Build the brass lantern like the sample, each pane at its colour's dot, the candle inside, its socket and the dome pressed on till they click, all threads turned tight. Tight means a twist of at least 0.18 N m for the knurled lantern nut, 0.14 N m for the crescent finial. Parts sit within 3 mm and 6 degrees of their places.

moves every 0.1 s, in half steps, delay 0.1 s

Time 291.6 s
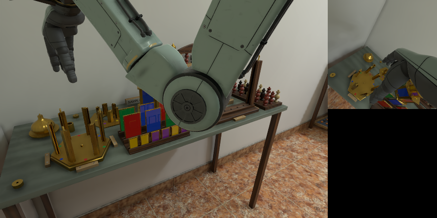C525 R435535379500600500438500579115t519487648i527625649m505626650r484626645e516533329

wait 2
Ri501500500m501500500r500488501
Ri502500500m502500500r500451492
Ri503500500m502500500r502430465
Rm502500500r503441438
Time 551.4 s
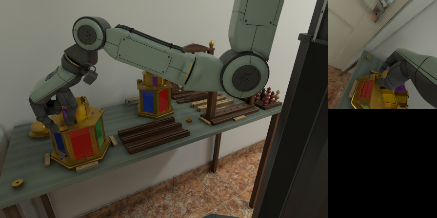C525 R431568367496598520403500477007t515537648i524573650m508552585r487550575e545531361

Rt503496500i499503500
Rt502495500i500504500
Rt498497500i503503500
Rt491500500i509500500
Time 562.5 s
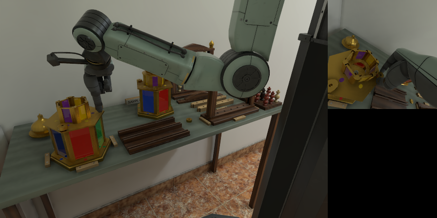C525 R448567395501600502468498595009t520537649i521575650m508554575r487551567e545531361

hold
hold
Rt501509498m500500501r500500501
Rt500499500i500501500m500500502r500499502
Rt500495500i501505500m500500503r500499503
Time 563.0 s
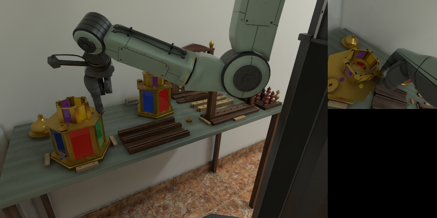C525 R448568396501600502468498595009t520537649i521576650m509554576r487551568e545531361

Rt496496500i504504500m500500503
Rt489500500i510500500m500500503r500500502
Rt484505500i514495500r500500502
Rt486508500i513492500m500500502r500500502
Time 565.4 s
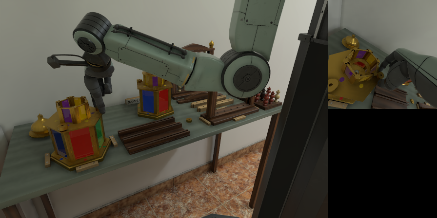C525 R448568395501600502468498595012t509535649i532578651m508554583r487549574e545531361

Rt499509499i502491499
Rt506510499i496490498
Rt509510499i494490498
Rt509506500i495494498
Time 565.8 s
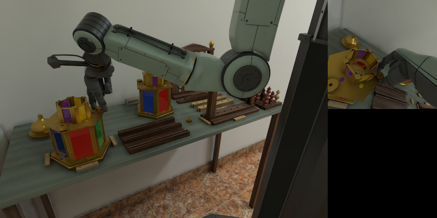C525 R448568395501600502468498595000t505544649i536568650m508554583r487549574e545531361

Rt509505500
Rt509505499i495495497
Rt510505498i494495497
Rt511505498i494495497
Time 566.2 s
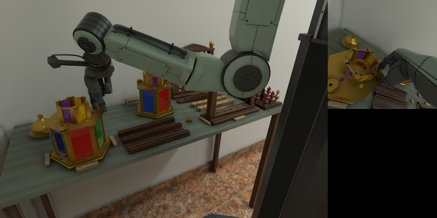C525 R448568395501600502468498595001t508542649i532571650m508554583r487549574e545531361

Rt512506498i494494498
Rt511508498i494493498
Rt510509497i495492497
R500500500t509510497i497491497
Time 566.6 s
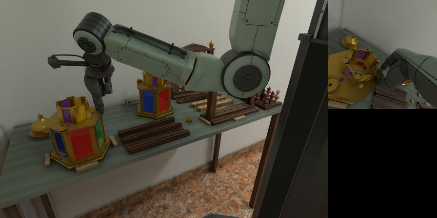C525 R448568396501600502468498595007t516538649i524575651m508554583r487549574e545531361

Rt503498500i497502500
Rt502495500i499505500
Rt500496500i500505500
Rt495498500i506502500
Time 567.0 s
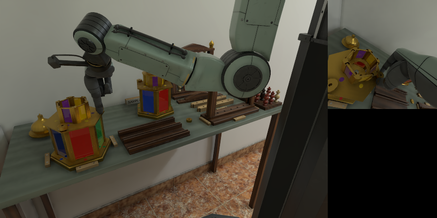C525 R448568396501600502468498595013t520534649i521578650m509554583r487549574e545531361

Rt488502500i511498500
Rt484506500i514494500
Rt487508500i512492500
Rt495509499i505492499
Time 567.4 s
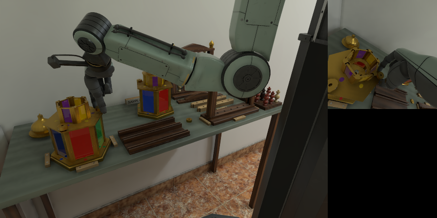C525 R448568396501600502468498595010t506536649i534576650m508554583r487549574e545531361

Rt504510499i498491498
Rt509511499i494489498
Rt509506500i495493499
Rt509505500
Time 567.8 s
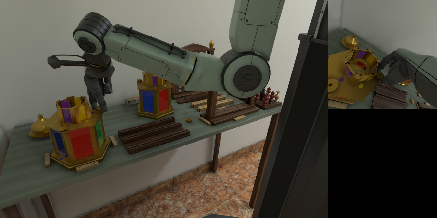C525 R448568396501600502468498595000t505544649i535568650m508554583r487549574e545531361

Rt509505499i495494497
Rt510505499i494495497
Rt511505498i493495497
Rt512506498i494494497
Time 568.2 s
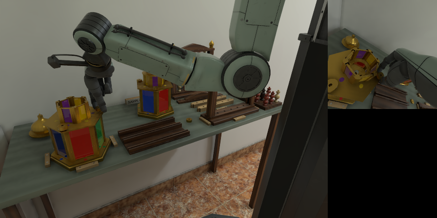C525 R448568396501600502468498595003t508541649i531571650m508554583r487549574e545531361

Rt512507497i494493497
Rt512509497i495492497
Rt511510497i496491497
Rt505500500i497500500
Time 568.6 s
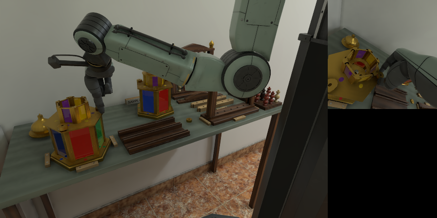C525 R448568396501600502468498595009t517537649i523575650m508554583r487549574e545531361

Rt502497500i499503500
Rt501496500i500504500
Rt497497500i503503500
Rt491500500i509500500
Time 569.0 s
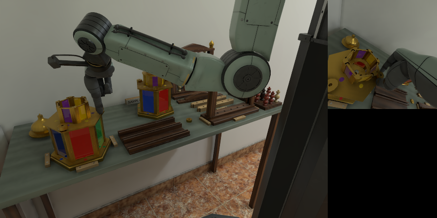C525 R448568396501600502468498595014t520534649i521579650m509554583r487549574e545531361

Rt485505500i514496500
Rt486508500i514492500
Rt492509500i508492500
Rt501509500i500491499
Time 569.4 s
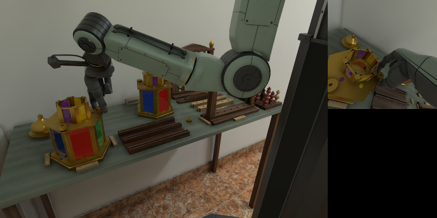C525 R448568396501600502468498595007t504538649i537574651m508554583r487549574e545531361

Rt507510499i495490498
Rt509510499i494490497
Rt509506499i496494498
Ri495494498
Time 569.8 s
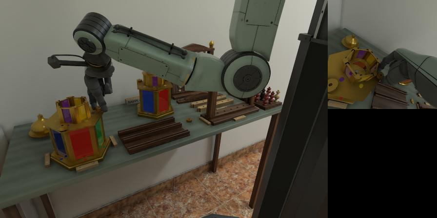C525 R448568395501600502468498595000t505544649i535568650m508554583r487549574e545531361

Rt510505499i495495498
Rt510505498i494495497
Rt511506498i493494497
Rt511507498i493494497
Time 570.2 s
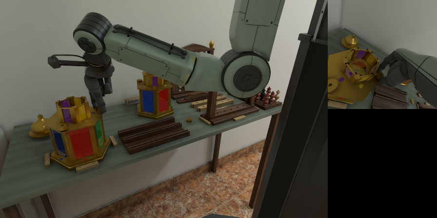C525 R448568396501600502468498595004t510540649i531572650m508554583r487549574e545531361

Rt511508497i494493497
Rt510509497i496492497
hold
Rt503498500i498502500
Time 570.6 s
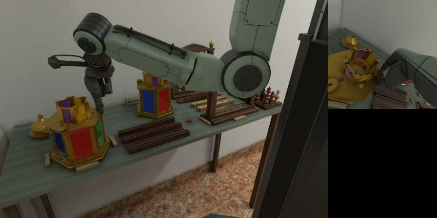C525 R448568396501600502468498595008t518537649i522575650m508554583r487549574e545531361

Rt501495500i499505500
Rt500496500i501505500
Rt493498500i506502500
Rt487503500i512497500
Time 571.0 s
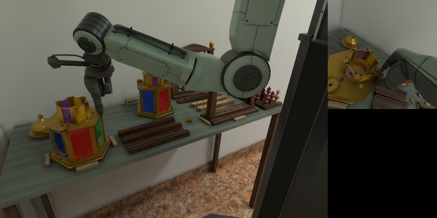C525 R448568396501600502468498595015t519533649i522580650m508554583r487549574e545531361

Rt484507500i514493500
Rt489509500i510492500
Rt497509499i503492499
Rt505510499i497491498
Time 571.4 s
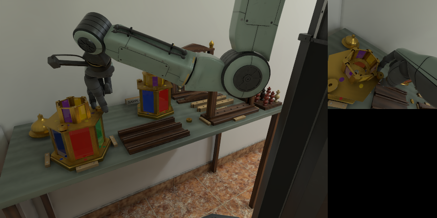C525 R448568396501600502468498595004t502540649i537572650m508554583r487549574e545531361

Rt509510499i495490498
Rt509505500i495493498
Rt509505500i496494498
Rt509505499i495495497
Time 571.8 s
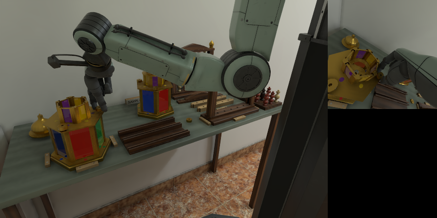C525 R448568396501600502468498595000t506544649i534569650m508554583r487549574e545531361

Rt510505499i495495498
Rt512505498i494495497
Rt512506498i493494497
Rt512507497i493493497
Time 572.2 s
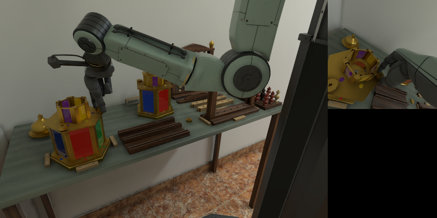C525 R448568396501600502468498595004t510540649i529573650m508554583r487549574e545531361

Rt512509497i495492497
Ri497491497
Rt505499500i498501500
Rt503497500i499504500
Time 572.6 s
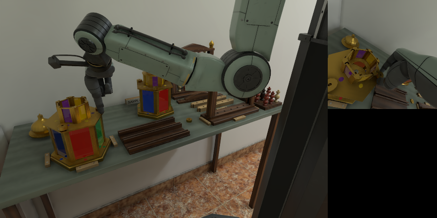C525 R449568396501600502468498595009t518537649i521576650m509554583r487549574e545531361

Rt501496500i500504500
Rt496498500i504502500
Rt489501500i510499500
Rt485505500i514495500
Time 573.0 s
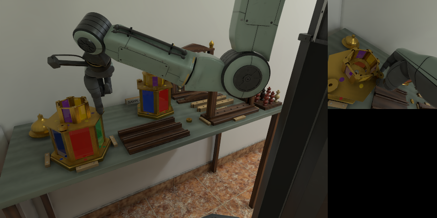C525 R448568395501600502468498595015t517533649i523580650m508554583r487549574e545531361

Rt486508500i513492500
Rt494509500i507492500
Rt502510499i499491498
Rt508511499i494490498
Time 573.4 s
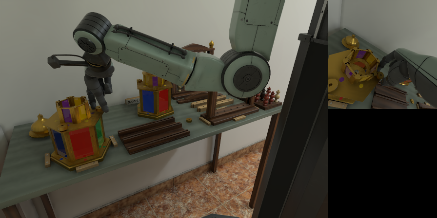C525 R448568396501600502468498595002t503541649i538571650m508554583r487549574e545531361

Rt510507499
hold
Rt509505499i495494497
Rt509506499i494494497
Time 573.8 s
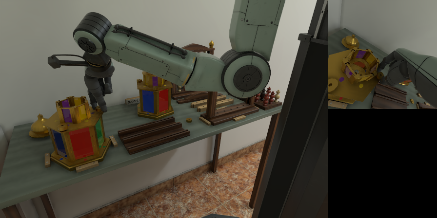C525 R448568396501600502468498595000t507543649i535570651m508554583r487549574e545531361

Rt510506498i493494497
Rt511506498i494494497
Rt511507497i494493497
Rt511508497i495492497
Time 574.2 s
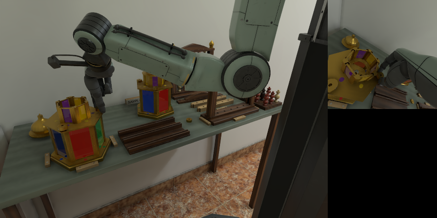C525 R448568396501600502468498595006t513539649i527574650m508554583r487549574e545531361

Ri496491497
Rt504499500i497501500
Rt502497500i498503500
Rt501495500i499505500
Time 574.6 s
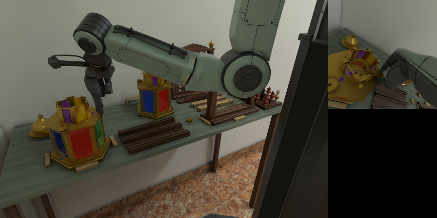C525 R448568396501600502468498595010t519536649i521576650m509554583r487549574e545531361

Rt499497500i502504500
Rt492499500i508501500
Rt486504500i513496500
Rt485508500i514493500
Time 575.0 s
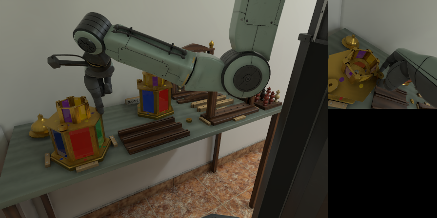C525 R448568396501600502468498595015t515533649i526579650m508554583r487549574e545531361

Rt491509500i509492500
Rt499509500i502492499
Rt506510499i496490498
Rt508510499i494490497
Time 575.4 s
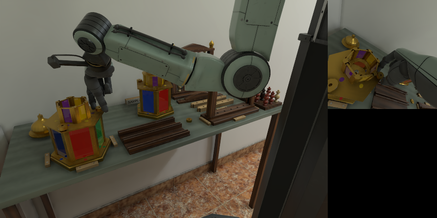C525 R448568396501600502468498595000t504543649i537569650m508554583r487549574e545531361

Rt508506499i495494498
Rt509505499
Ri495495498
Rt510505499i494495498
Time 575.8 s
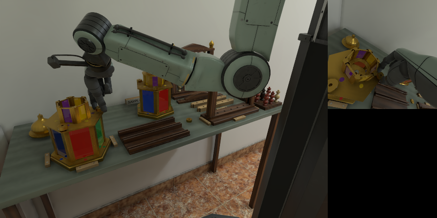C525 R448568396501600502468498595000t507543649i534569650m508554583r487549574e545531361

Rt511505498i494495497
Rt512506498i494494497
Rt512508497i495493497
Rt511509497i495492497
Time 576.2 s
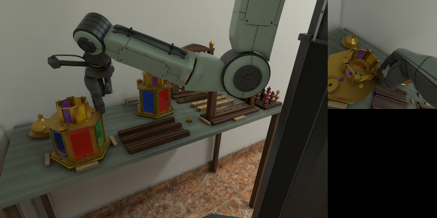C525 R448568396501600502468498595007t513538649i526574650m508554583r487549574e545531361

hold
Rt504499500i497502500
Rt502496500i499505500
Rt501496500
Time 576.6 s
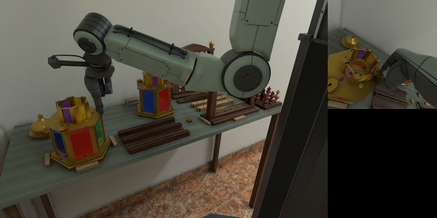C525 R448568396501600502468498595011t519536649i521577650m509554583r487549574e545531361

Rt495498500i505502500
Rt488502500i511498500
Rt484507500i515494500
Rt487508500i512492500
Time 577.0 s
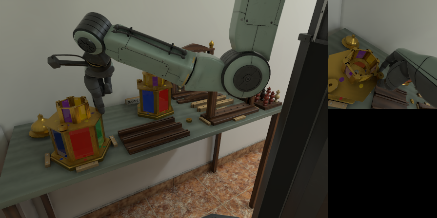C525 R448568396501600502468498595013t511534649i529578650m508554583r487549574e545531361

Rt496509500i505492500
Rt504510499i498491498
Rt509511499i494489498
Rt509506499i494493498
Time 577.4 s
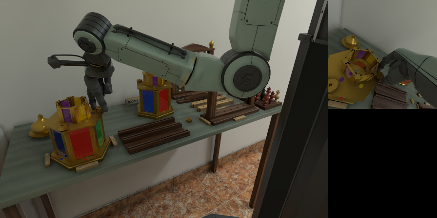C525 R448568396501600502468498595000t505544649i536569650m508554583r487549574e545531361

hold
Rt509505499i495494497
Rt510505499i495494497
Rt511506498i494494497
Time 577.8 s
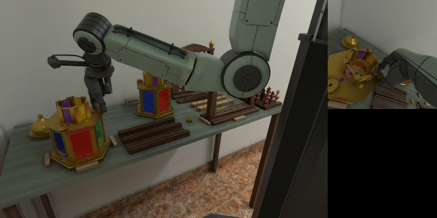C525 R448568396501600502468498595001t507542649i533570650m508554583r487549574e545531361

Rt512507498i494494497
Rt513508498i494493497
Rt512509497i495491497
Rt510510497i496490497
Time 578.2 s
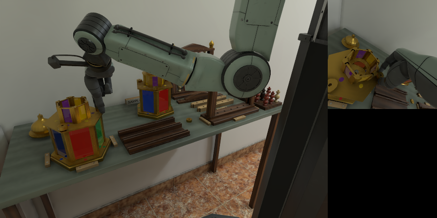C525 R448568396501600502468498595008t515538649i525575650m508554583r487549574e545531361

Rt504499500i497500500
Rt501497500i498503500
Rt501495500i500505500
Rt497497500i503503500
